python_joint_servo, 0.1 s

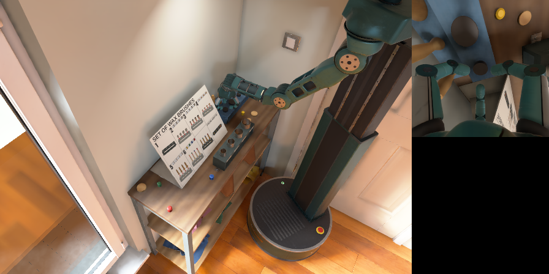R joints 61 28 61 -33 -64 -122, 270 -461 86, 0 0 -100, 36 93 0, 42, tips 0 -30 136, 26 15 136, -25 15 136. Torso joints 841. Base. Camera 915 521 1233, -30 -56 -77, -89 46 1
arm.servo_j([1.073, 0.482, 1.058, -0.574, -1.115, -2.132])
arm.gripper.move(0.042)
arm.move_thumb(0.000, -0.030, 0.136)
arm.move_index(0.026, 0.015, 0.136)
arm.move_middle(-0.025, 0.015, 0.136)
torso.move(0.841)
base.move(0.000, 0.000, 0.000)

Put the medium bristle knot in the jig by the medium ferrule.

arm.servo_j([1.074, 0.493, 0.974, -0.596, -1.053, -2.086])
arm.gripper.move(0.043)
arm.move_index(0.026, 0.014, 0.136)
arm.move_middle(-0.026, 0.014, 0.136)
